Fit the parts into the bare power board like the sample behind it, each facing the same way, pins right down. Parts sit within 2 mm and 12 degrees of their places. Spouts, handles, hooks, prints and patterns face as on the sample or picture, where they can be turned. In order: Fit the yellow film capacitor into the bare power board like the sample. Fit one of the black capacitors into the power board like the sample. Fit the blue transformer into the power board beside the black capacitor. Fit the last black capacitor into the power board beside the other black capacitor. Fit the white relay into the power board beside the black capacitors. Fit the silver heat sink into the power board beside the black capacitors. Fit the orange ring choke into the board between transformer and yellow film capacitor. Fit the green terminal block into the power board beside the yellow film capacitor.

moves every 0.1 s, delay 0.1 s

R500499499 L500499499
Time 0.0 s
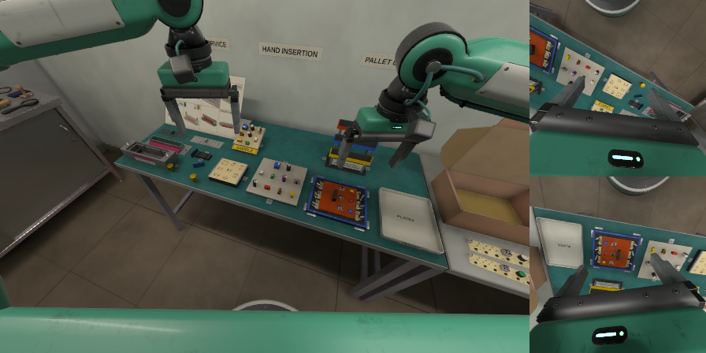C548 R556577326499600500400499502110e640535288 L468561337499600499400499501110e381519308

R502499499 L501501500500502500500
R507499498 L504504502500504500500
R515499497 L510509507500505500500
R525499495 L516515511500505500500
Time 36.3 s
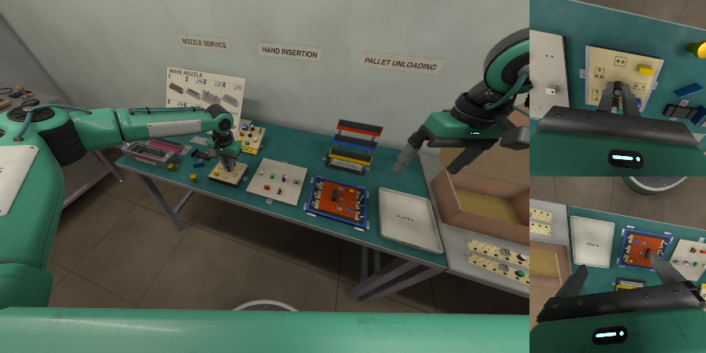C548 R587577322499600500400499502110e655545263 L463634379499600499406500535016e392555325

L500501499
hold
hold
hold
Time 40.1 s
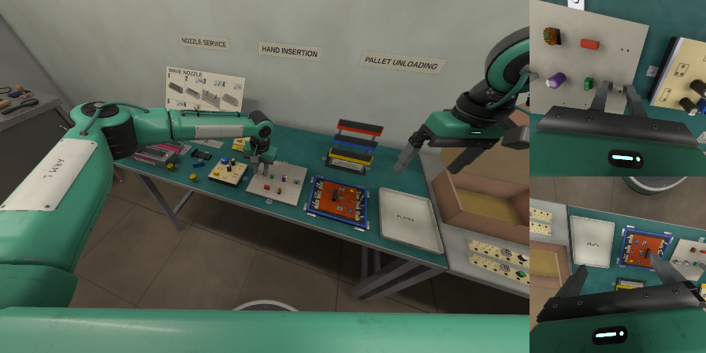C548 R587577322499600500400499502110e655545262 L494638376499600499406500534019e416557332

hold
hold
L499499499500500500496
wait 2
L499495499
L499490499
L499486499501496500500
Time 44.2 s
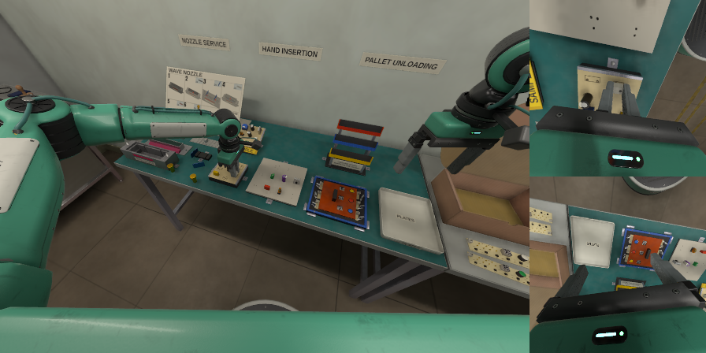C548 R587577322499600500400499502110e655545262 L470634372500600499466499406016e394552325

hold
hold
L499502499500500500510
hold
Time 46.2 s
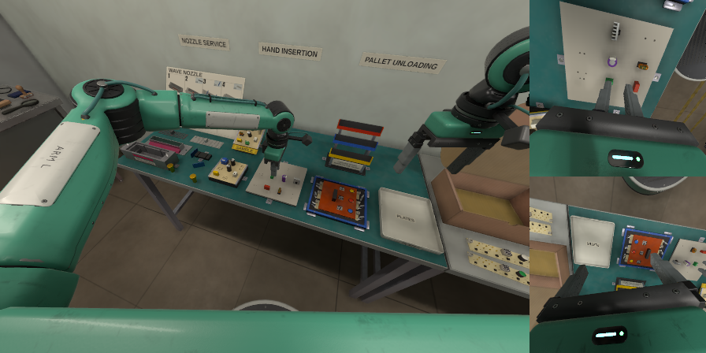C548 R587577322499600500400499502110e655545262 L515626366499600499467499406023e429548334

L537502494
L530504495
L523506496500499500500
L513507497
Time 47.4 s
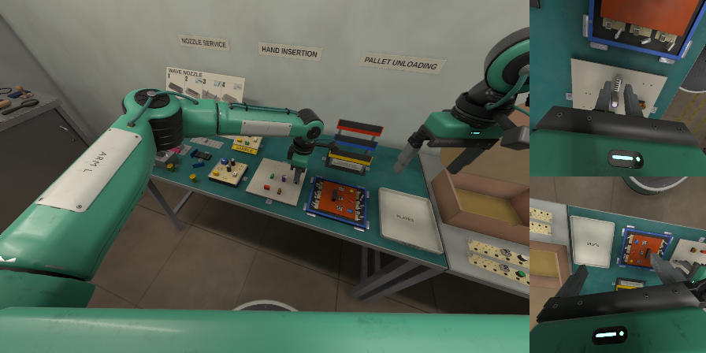C548 R587577322499600500400499502110e655545262 L528631364500600500467500405023e443552334

L499509500
L499508500500499500500
L499506499
L499504499
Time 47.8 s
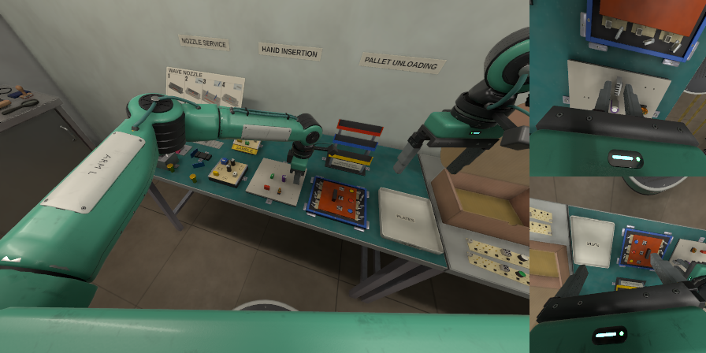C548 R587577322499600500400499502110e655545262 L528634364499600500468500405023e444555334

L499502499
hold
L499499499500500500477
hold
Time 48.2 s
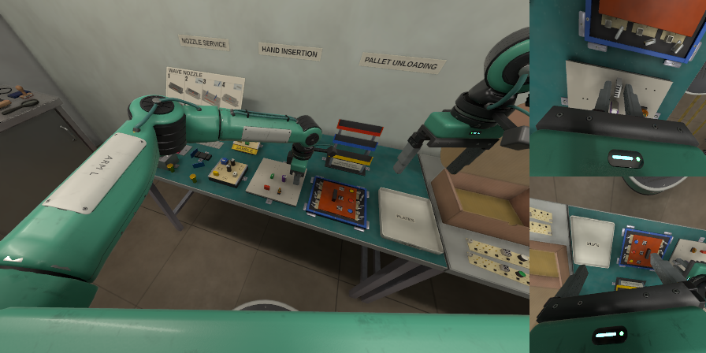C548 R587577322499600500400499502110e655545262 L528635364499600500468499405010e444555334

hold
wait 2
L500496499
L500493499
L500493499
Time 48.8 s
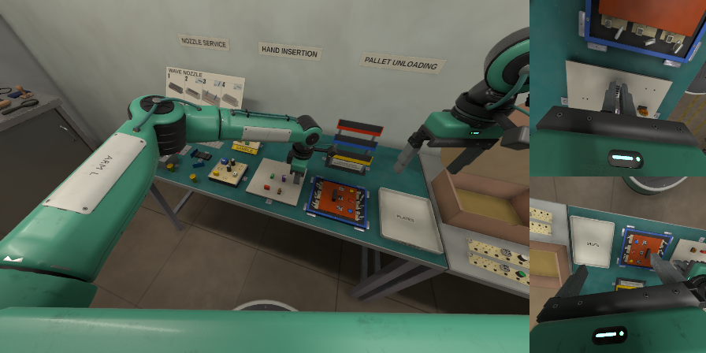C548 R587577322499600500400499502110e655545262 L528634364499600500468499405007e444555334

hold
hold
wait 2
L499494499500505500500
L498488499500510500500e502493500
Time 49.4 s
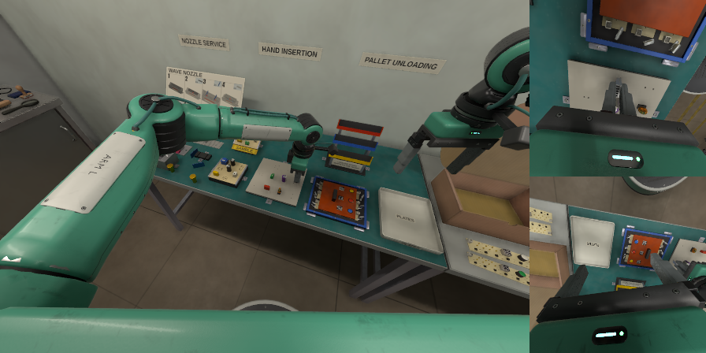C548 R587577322499600500400499502110e655545262 L528633364499600500467499406007e443554334

L496480500500513500500
L493474501500517500500
L485477504500519500500
L478483506500519500500
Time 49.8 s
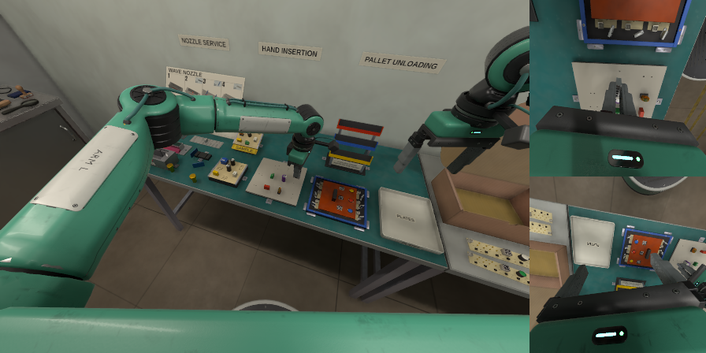C548 R587576322499600500400499502110e655545262 L526624365499600500446499416007e439549334

L473490508500518500500
L471494508500518500500e479498500
L471497508500519500500e478499499
L471499508500519500500e479502499
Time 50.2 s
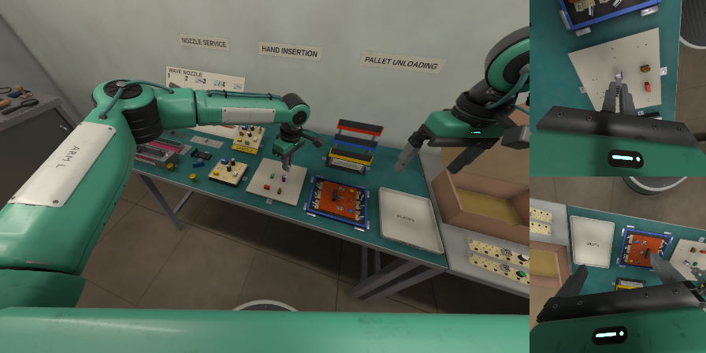C548 R587577322499600500400499502110e655545262 L514621369499600500425499434007e429547333

L470499509500519500500e478502498
L471499509500518500500e480503498
L470499509500518500500e479502497
L471499508500519500500
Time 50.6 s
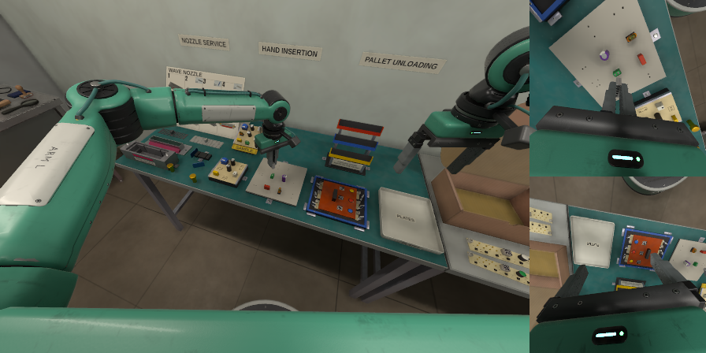C548 R587577322499600500400499502110e655545262 L502621373500600499409499459007e418548332

L471499508500519500500
L471499508500518500500
L471500508500518500500
L471501508500519500500
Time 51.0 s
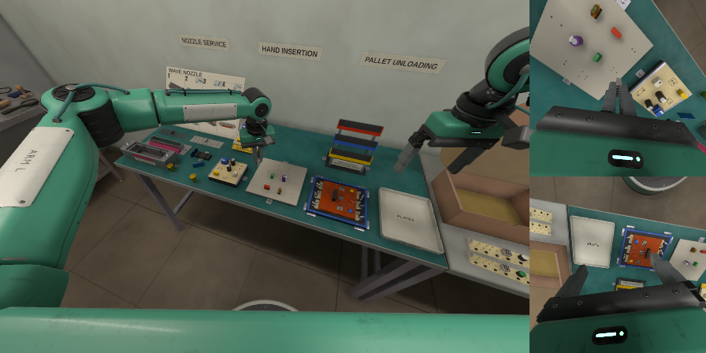C548 R587577322499600500400499502110e655545262 L489621377500600499401500486007e409549330

L471504508500519500500e483503495
L473508508501519501500e485504495
L479513506501518501500e490509497
L486516504500517500500e495511499
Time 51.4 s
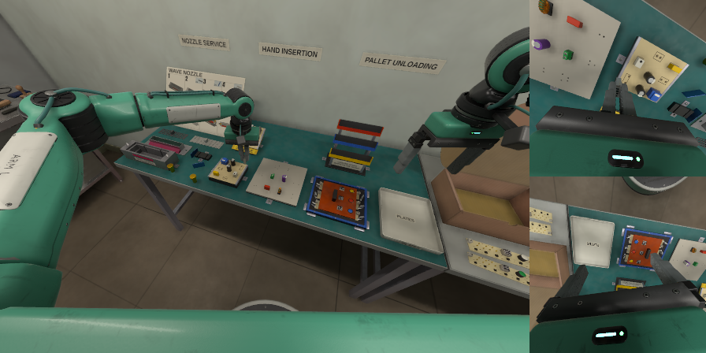C548 R587577322499600500400499502110e655545262 L477624381499600500401499516007e402552328

L493513502500514500500e499508500
L498509499500510500500e502506501
L500503499
L499500499500501500500
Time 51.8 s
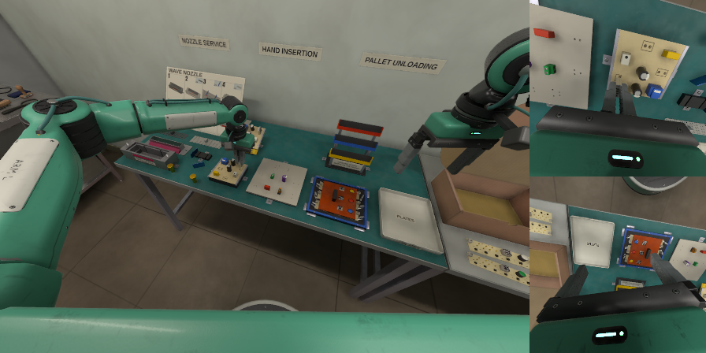C548 R587577322499600500400499502110e655545262 L475629382499600499406500534007e401554328

hold
L499499499
hold
L500501500
L500503500
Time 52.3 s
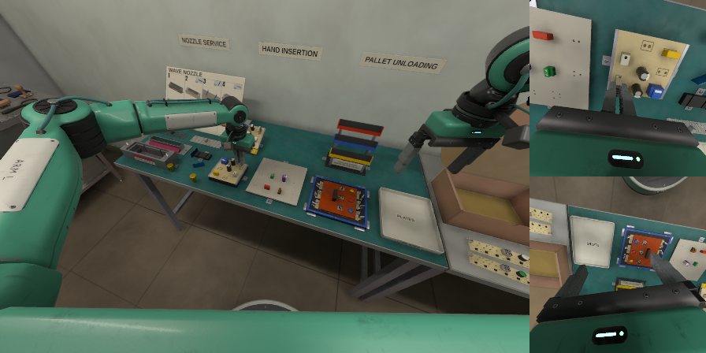C548 R587576322499600500400499502110e655545262 L475629382499600499406500534007e402554328

L500504499
L499504499
L499505499
L499504499
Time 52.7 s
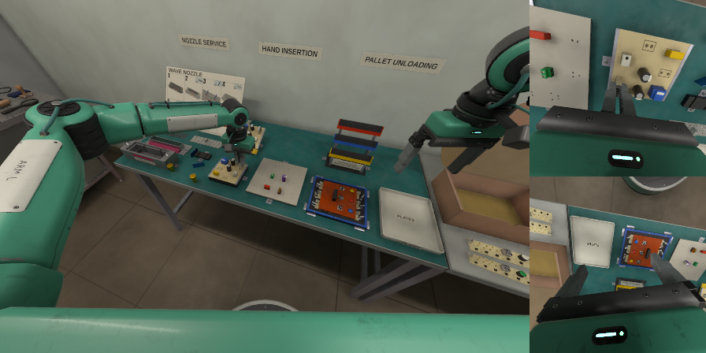C548 R587576322499600500400499502110e655545262 L475632382499600499406500534007e402555328

L499502499
hold
hold
L499501499500500500510
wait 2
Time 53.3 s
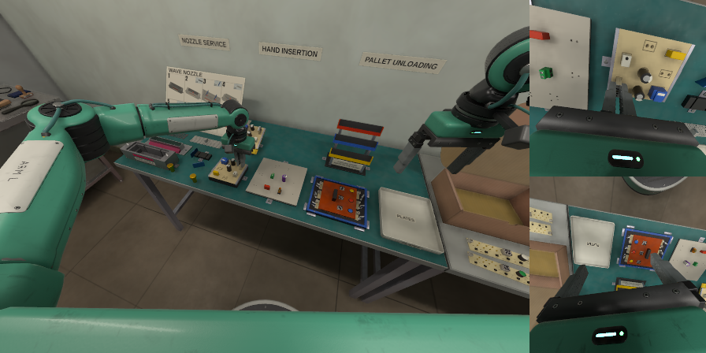C548 R587576322499600500400499502110e655545262 L475632382499600499406500534017e402555328

hold
L499497499
L499492499
L499484499
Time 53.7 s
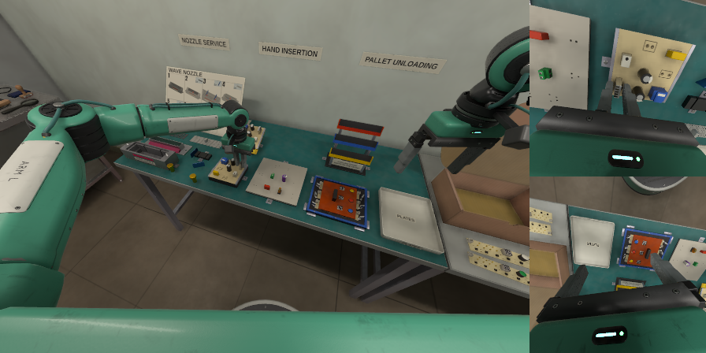C548 R587576322499600500400499502110e655545262 L475632382499600499406500534017e402555328

L500475499
L507473493
L519478484e508487502
L529487476e514489504
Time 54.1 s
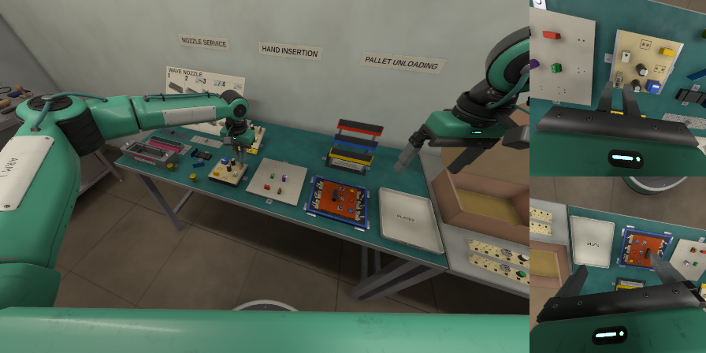C548 R587576322499600500400499502110e655545262 L477622380499600499406500534017e403550328

L533493474
L532498474500500500506
L533499473
L533500472
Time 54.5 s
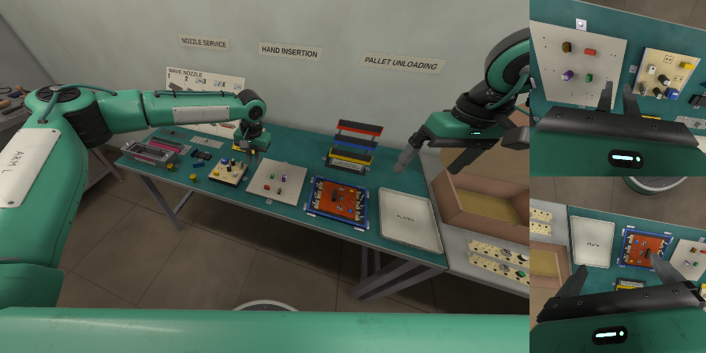C548 R587577322499600500400499502110e655545262 L492620369499600500406499534023e410548330

L533501473e522499505
L532505474e524500505
L529511476e524507505
L521517482e520509504
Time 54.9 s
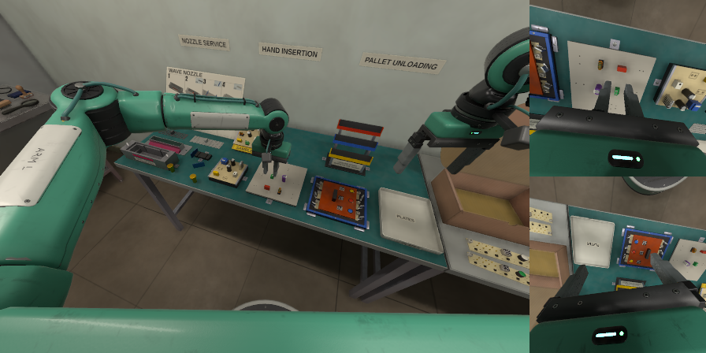C548 R587577322499600500400499502110e655545262 L506622357499600500406499534023e420549333

L512520490e511511502
L505517495
L501511498
L499505499
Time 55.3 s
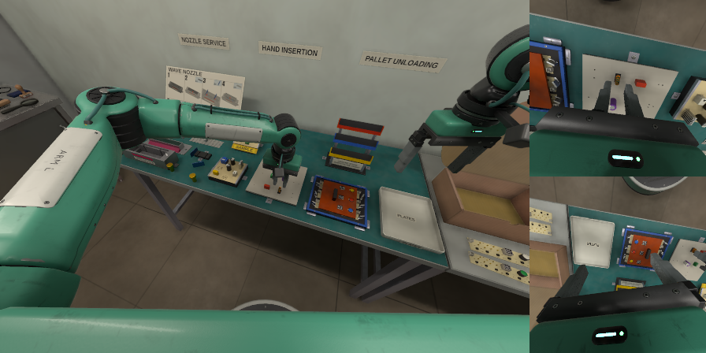C548 R587576322499600500400499502110e655544262 L511629353499600500406499534023e424552333

L499502499
hold
hold
L499504499
